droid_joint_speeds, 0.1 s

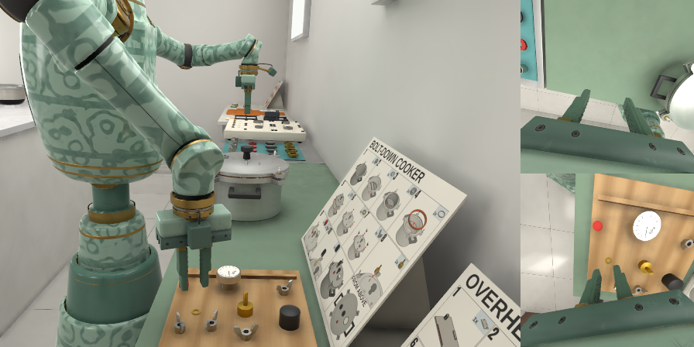R joints 35 95 -81 109 88 -48 -71, 234 -511 71, 0 1 -100, 97 26 1, 23. L joints 63 64 -58 113 121 -122 -100, 411 329 254, 0 0 -100, -13 -99 0, 60. Torso joints 415. Base. Camera 242 -1114 422, 15 95 -27, 99 -14 4

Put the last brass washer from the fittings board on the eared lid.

[-0.05, -0.17, -0.04, -0.16, -0.11, 0.08, 0.03, 0.79, 0.00, -0.01, 0.00, 0.00, 0.00, -0.01, 0.01, 0.45, 0.000, 0.000, 0.000, 0.00]
